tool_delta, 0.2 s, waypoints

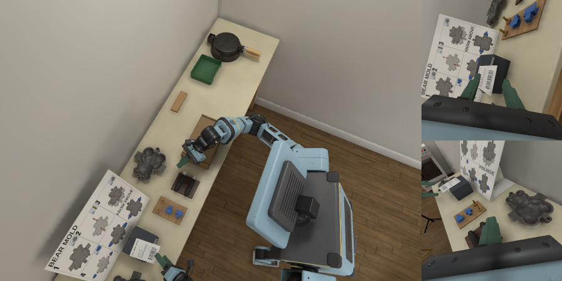R -95 1249 442, -67 56 -48, -58 0 81, 0. L -159 1304 41, -65 41 64, 43 89 -13, 48. Base. Camera 1399, 4 91 42, 100 -4 0

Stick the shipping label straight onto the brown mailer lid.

R500500499 L492495515500499500500 B500500500
